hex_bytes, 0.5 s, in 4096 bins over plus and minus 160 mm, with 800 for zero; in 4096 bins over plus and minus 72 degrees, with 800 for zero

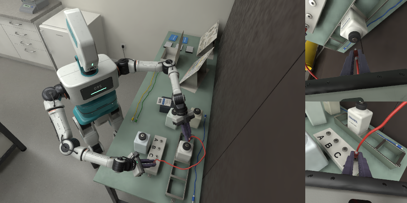R 58 1114 448, 73 61 30, 39 0 -92, 14. L 265 970 549, 31 81 -50, 86 0 52, 14. Base. Camera 1217, 4 76 65, 100 -5 0

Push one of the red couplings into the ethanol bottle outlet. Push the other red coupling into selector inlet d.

7BC805812800800800FF8800800800800800800FFF800800800
